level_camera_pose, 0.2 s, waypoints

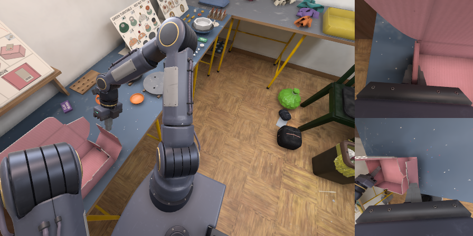R -315 605 340, -25 88 -41, 46 48 75, 0. L -497 704 88, -43 86 27, 53 0 85, 9. Base. Head -66 57. Camera 729, 0 84 54, 100 0 0
R421651335475588459546548575000 L376676272457586527553500585009 B500500500 E500500

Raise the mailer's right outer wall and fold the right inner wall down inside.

R416649327476588459546548575000 L376677272455585527552500585000
